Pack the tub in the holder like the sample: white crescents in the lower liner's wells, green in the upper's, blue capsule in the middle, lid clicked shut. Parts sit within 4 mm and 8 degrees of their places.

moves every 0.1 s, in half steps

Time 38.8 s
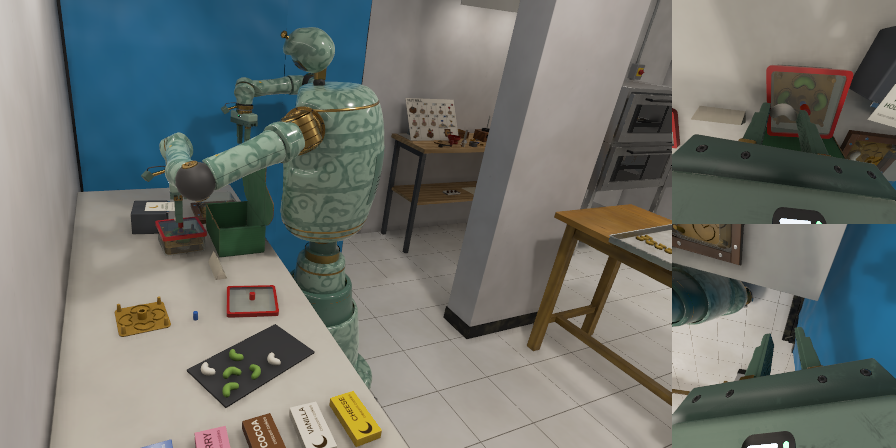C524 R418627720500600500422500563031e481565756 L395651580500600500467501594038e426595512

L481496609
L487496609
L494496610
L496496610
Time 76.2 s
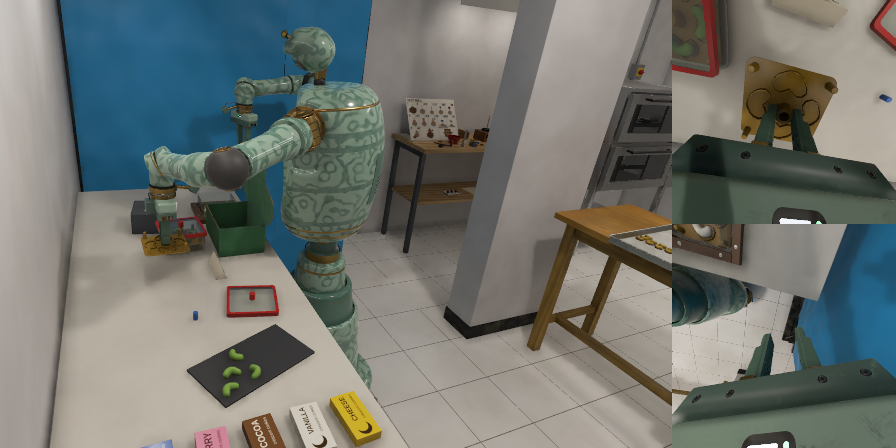C524 R418627720500600500422500563031e481565755 L398651542500600499546500411021e449579491

L495494606503502500500
L494492608501504501500
L494492608
L496492608
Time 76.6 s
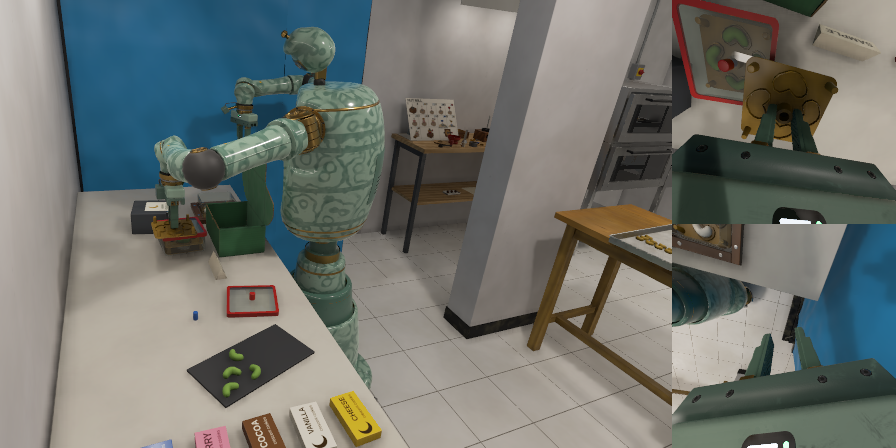C524 R418627720500600500422500563031e481565755 L397649565499600499544500410021e434583501

L496492608501502499500
L499492608
L501494606501502501500
L502492607501502501500
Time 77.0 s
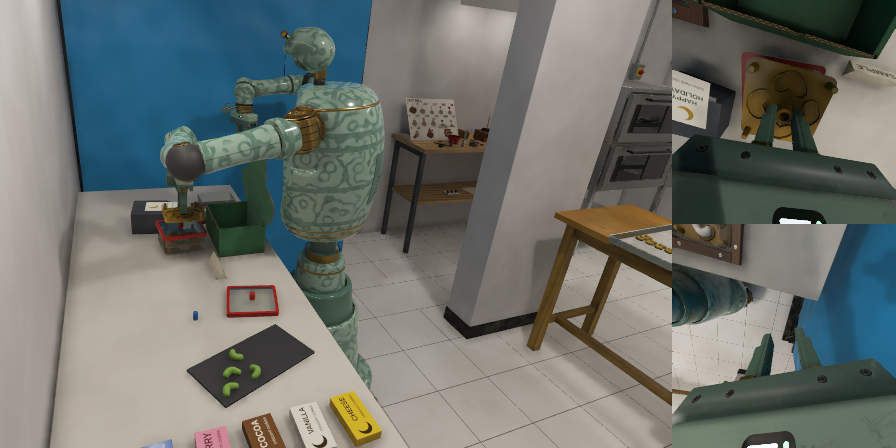C524 R418627720500600500422500563031e481565755 L396648588500600499543499410021e419586517

L503492606
L505492607
L509492609
L512492606
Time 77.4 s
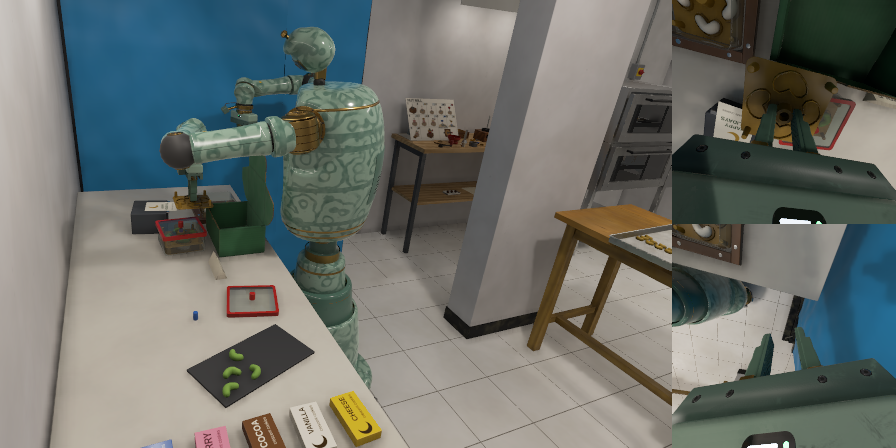C524 R418627720500600500422500563031e481565755 L398646612500600499543499410021e409585538

L513492604
L513492604
L516494604
L520498606
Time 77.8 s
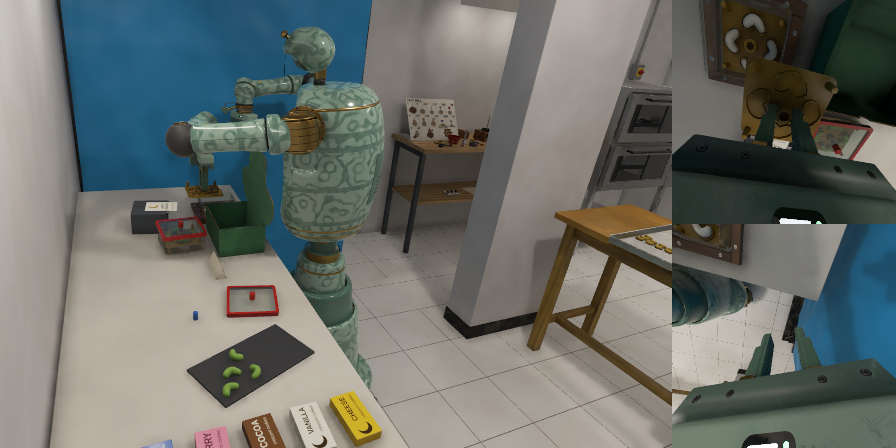C524 R418627720500600500422500563031e481565755 L401645635500600499543499410021e405584560

L522504604
L522520596e516522590
L521536582
L515548553
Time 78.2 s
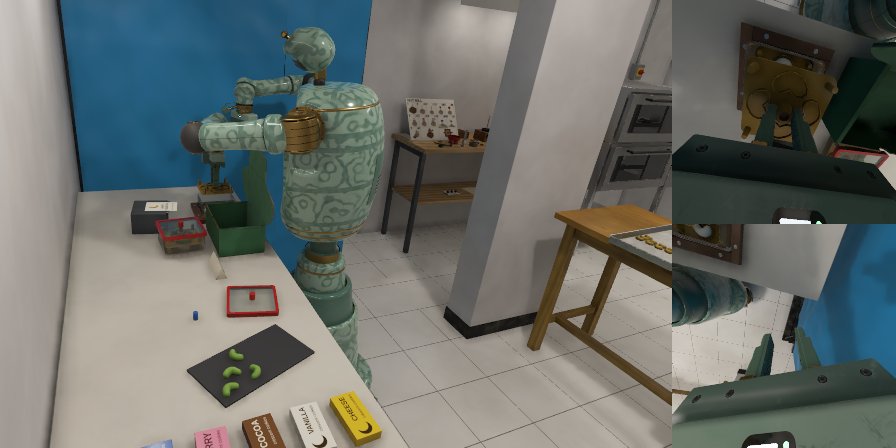C524 R418627720500600500422500563031e481565756 L406651654500600499543499410021e408587581

L508548527
L502530507
hold
L500500497
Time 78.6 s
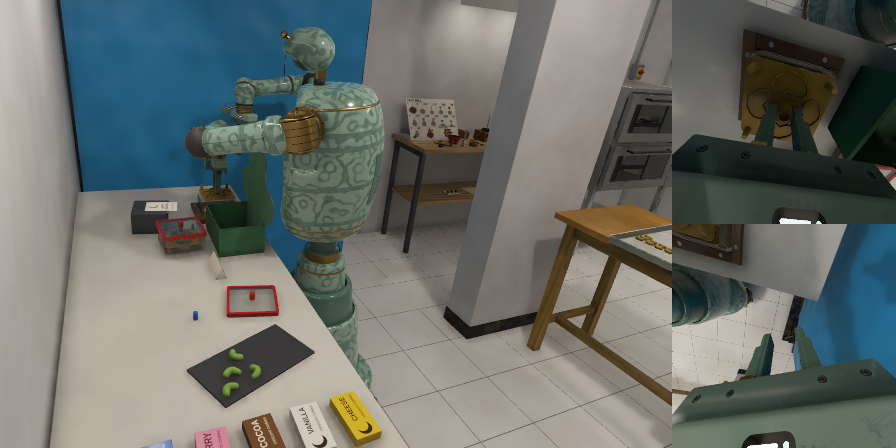C524 R418627720500600500422500563031e481565755 L406656656499600500543500410021e410592585

hold
hold
L500506497
L500512497
L501512499
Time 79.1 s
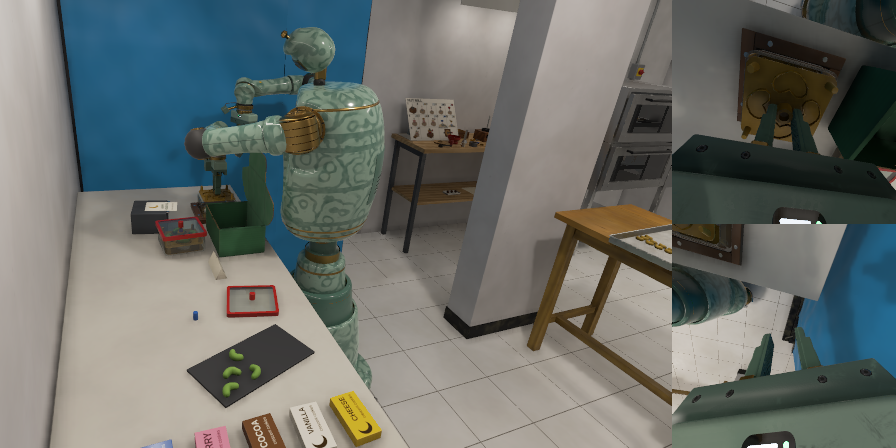C524 R418627720500600500422500563031e481565756 L406658656499600499543500410021e410593585

L503508500
L503506500
L500506500
L500512500
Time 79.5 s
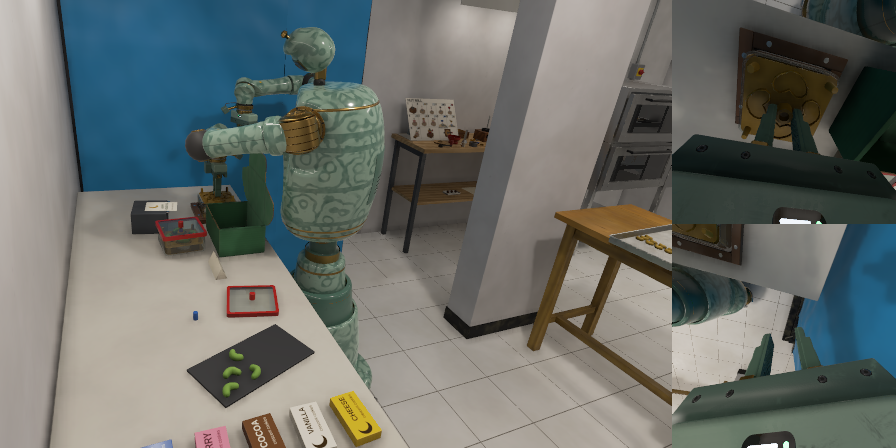C524 R418627720500600500422500563031e481565756 L406659656499600499543500410021e411594585

L501516499
L501512499
hold
hold
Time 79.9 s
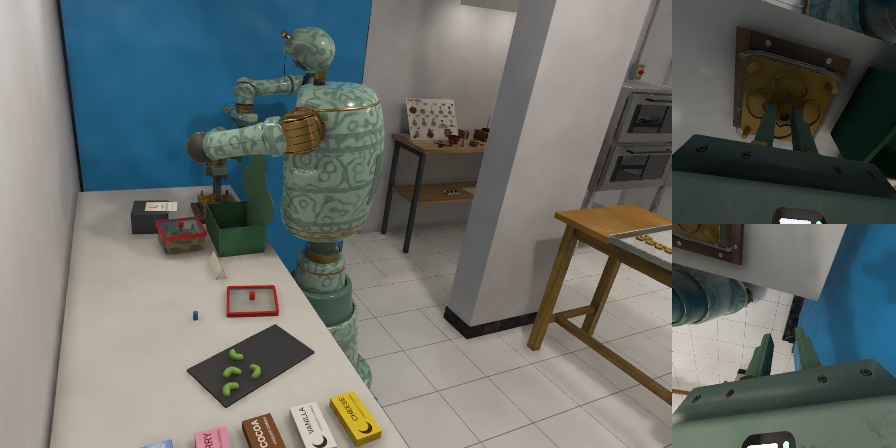C524 R418627720500600500422500563031e481565756 L406662656499600500543500410021e411595585

hold
L500514500
L500528500
L501530499
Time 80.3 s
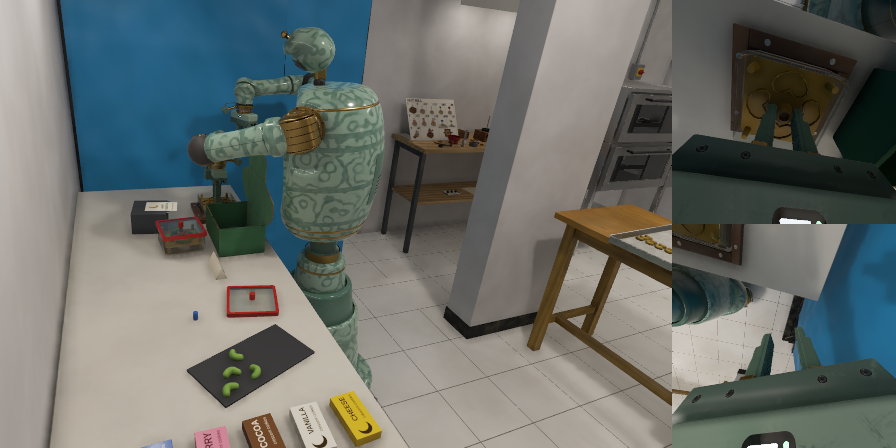C524 R418627720500600500422500563031e481565756 L406666656499600500543500410021e412597585

L501524499
L500516500
L500508500
L501502499
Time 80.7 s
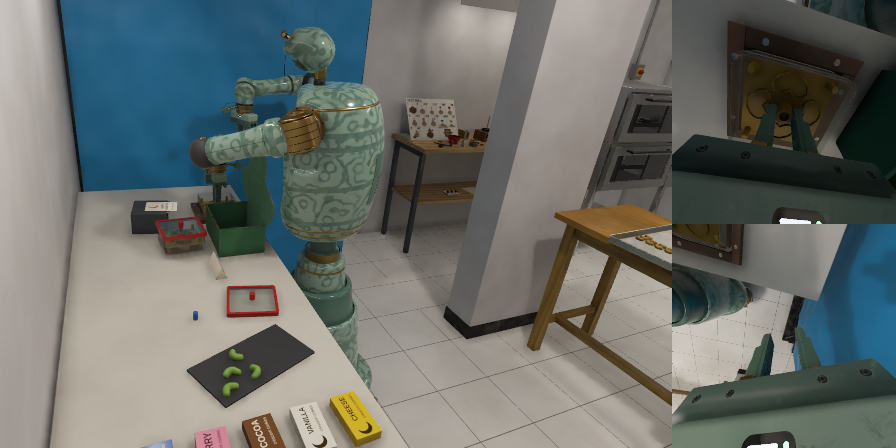C524 R418627720500600500422500563031e481565756 L406669656499600500543500410021e413599585

L501502499500500500510
hold
hold
hold
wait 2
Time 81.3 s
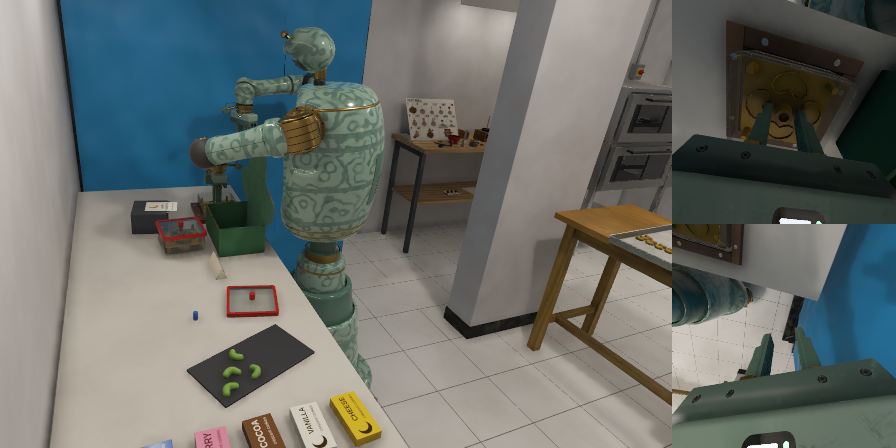C524 R418627720500600500422500563031e481565756 L406669656499600500543500410031e413600585

L500464497
L497428492501498501500
L492410476500494500500
L489410456500490500518
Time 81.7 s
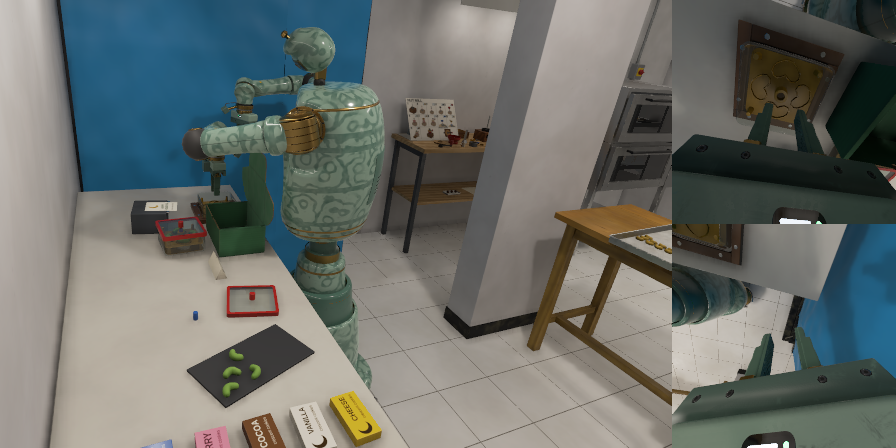C524 R418627720500600500422500563031e481565756 L405655652499600500545501411032e409592582

L486430431500490500500
L483456408499490499500
L482484394499488499500e490490398
L485504391499488499500
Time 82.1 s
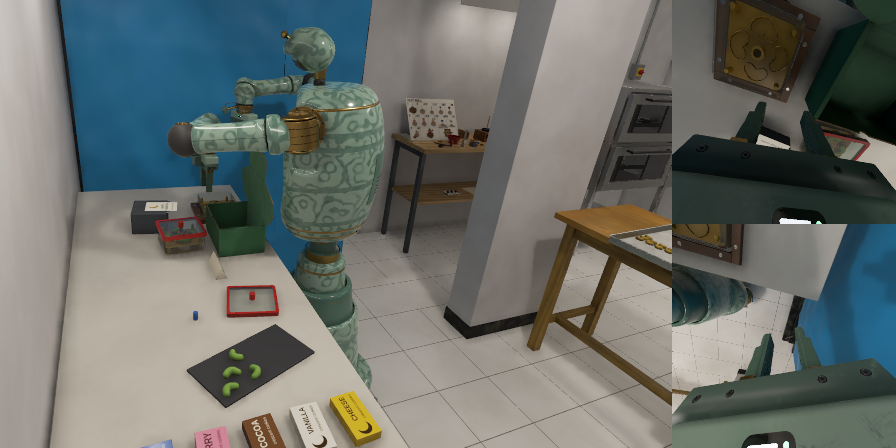C524 R418627720500600499422500563031e481565756 L402647635499600500552501414049e405585563

L489512387499488499500
L495512387499488499500
L499514388499488499500
L501514387499490499500
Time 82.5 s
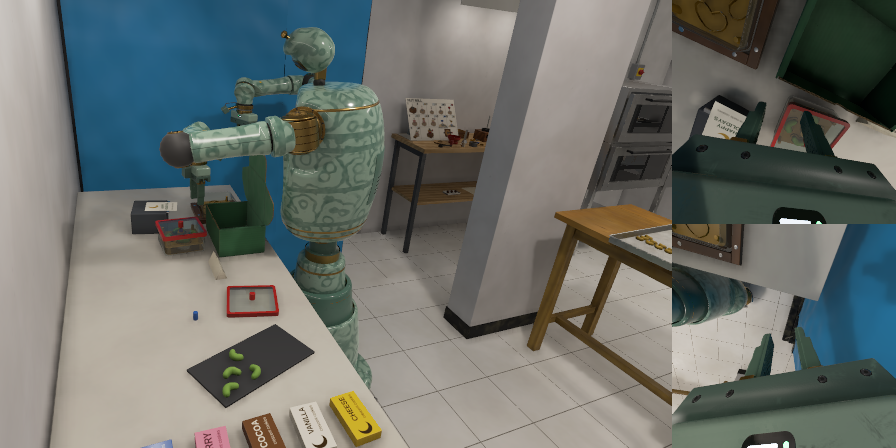C524 R418627720500600499422500563031e481565756 L400650609499600500560501420049e408585540

L502512388500490500500
L505512388500488500500e550506399
L509514389499488499500
L513514391497488500500
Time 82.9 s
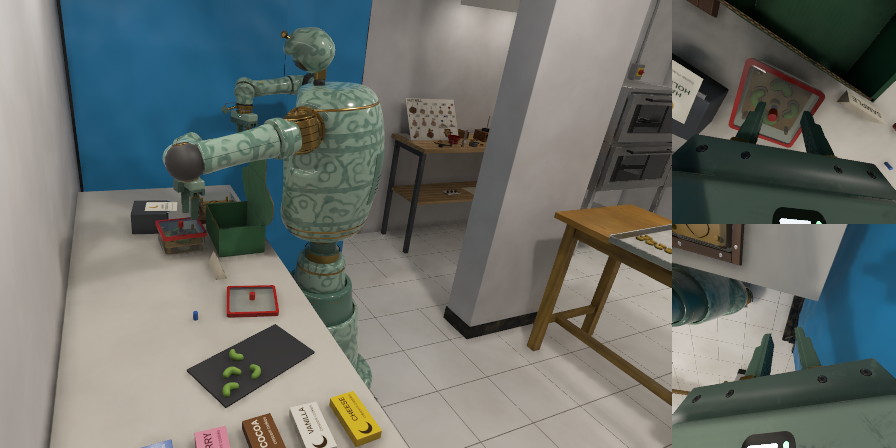C524 R418627720500600499422500563031e481565756 L402653585499600501566501425049e419586518

L516512391497488500500
L516512391499490499500
L522512391499490499500
L526510392499490499500
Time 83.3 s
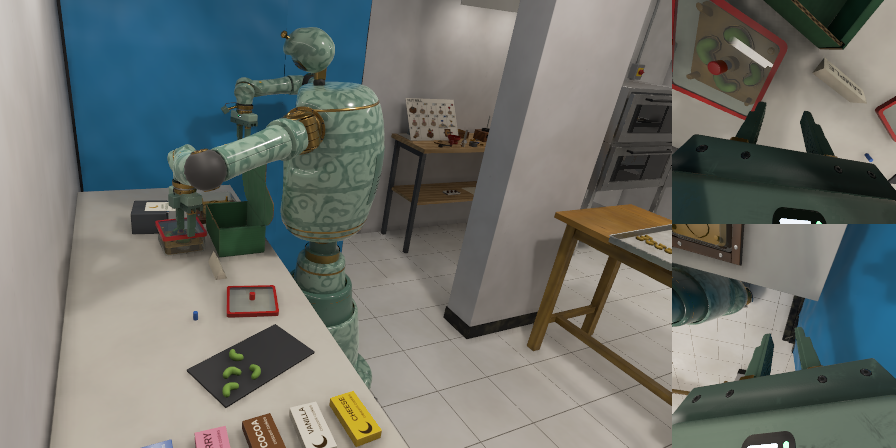C524 R418627720500600499422500563031e481565756 L405655564500600500572500430049e435584500

L529510395499490499500
L530512393500488500500
L535512395500488500500
L538512395499490499500
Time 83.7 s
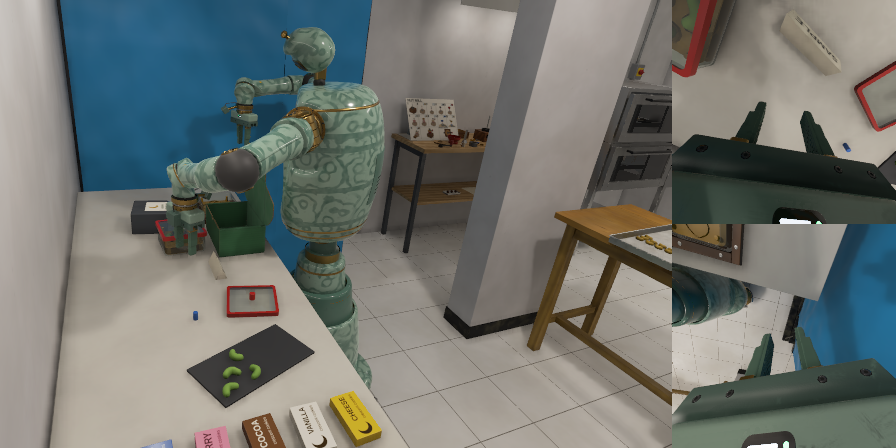C524 R418627720500600500422500563031e481565756 L411657541500600501577501436049e455578488

L540512397499494499500
L542510399
L545510399499498499500
L546510400
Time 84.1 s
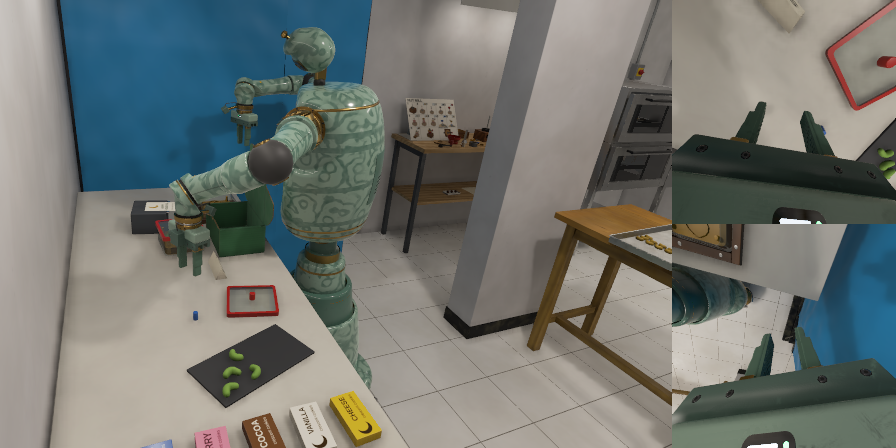C524 R418627720500600500422500563031e481565756 L421660516500600500579500439049e473570484

L550512401e573470496
L553512404e569476500
L556510404e564476503
L558510406e552480506
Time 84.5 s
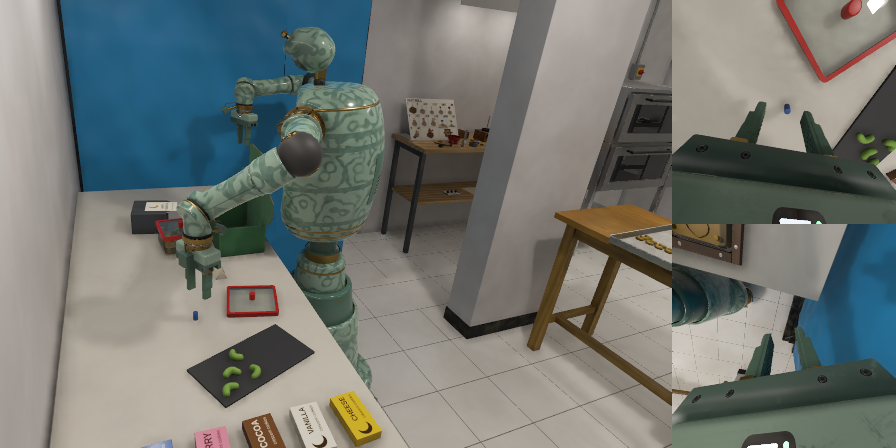C524 R418626720500600500422500563031e481565756 L433663495500600500580500439049e488565484

L559510410e548484508
L563510411e543488508
L565510412e540492508
L568512412e537498508
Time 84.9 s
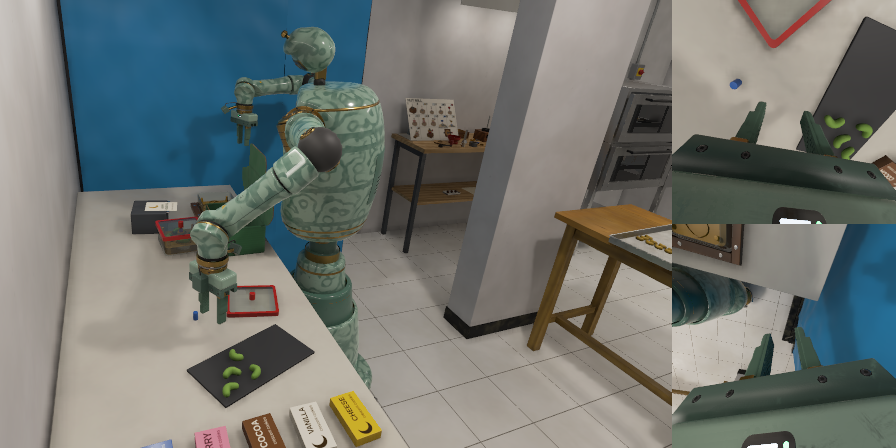C524 R418627720500600500422500563031e481565756 L444665478500600500580500440049e498562485

L568510418e534504508
L565508424e531504508
L557508438e523508505
L543506455e518510504
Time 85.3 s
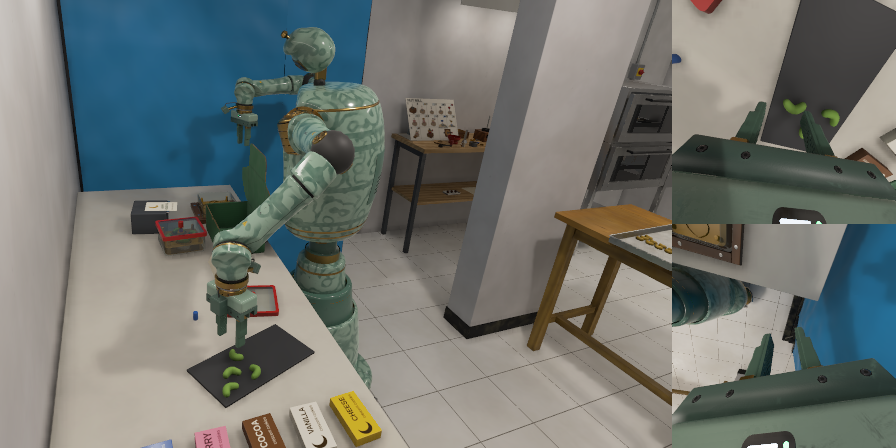C524 R418627720500600500422500563031e481565756 L459668461499600500580500439049e504563487

L525502474
hold
hold
hold
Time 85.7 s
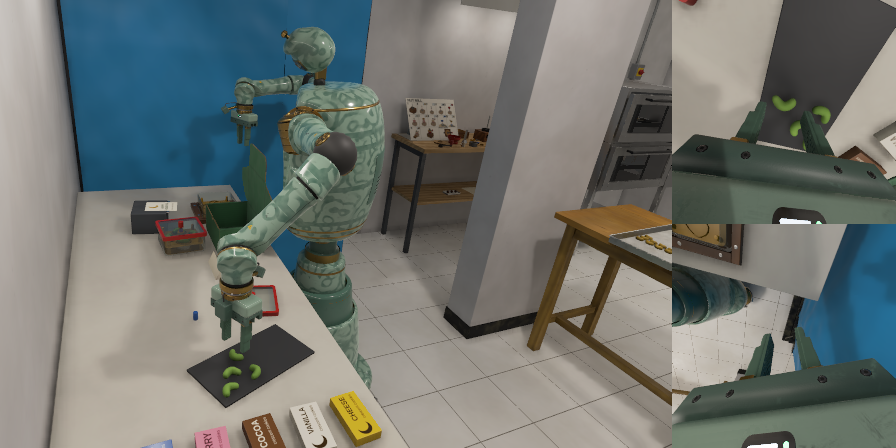C524 R418627720500600500422500563031e481565756 L461668458500600500580500439049e506564487

hold
L501518501500498500500
L500534503
L500534500500498500500
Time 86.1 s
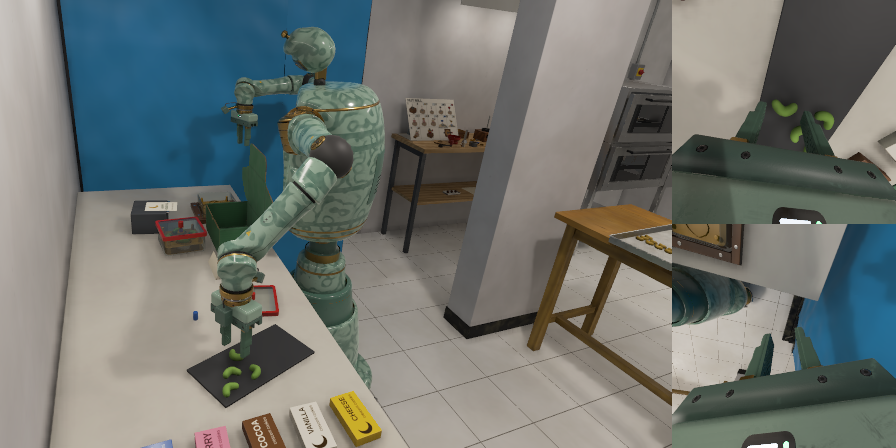C524 R418627720500600500422500563031e481565755 L461673459500600500580500440049e504565486

L500526500500498500497
L500516500
L501510501500500500497
hold
